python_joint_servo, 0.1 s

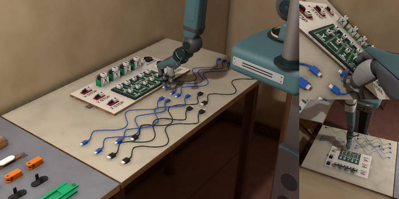R joints -8 62 114 -34 -3, 544 81 36, 1 -3 -100, 98 17 1, 0, tips 15 35 124, 17 57 126, 6 44 69. Torso joints 836. Base. Camera -654 1175 867, 67 -56 -49, -65 -76 -1
arm.servo_j([-0.139, 1.085, 1.998, -0.596, -0.047])
arm.gripper.move(0.000)
arm.move_thumb(0.015, 0.035, 0.124)
arm.move_index(0.017, 0.057, 0.126)
arm.move_middle(0.006, 0.044, 0.069)
torso.move(0.836)
base.move(0.000, 0.000, 0.000)

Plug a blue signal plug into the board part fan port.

arm.servo_j([-0.134, 1.072, 2.000, -0.591, -0.013])
arm.move_thumb(0.016, 0.046, 0.120)
arm.move_index(0.018, 0.046, 0.122)
arm.move_middle(0.006, 0.044, 0.066)
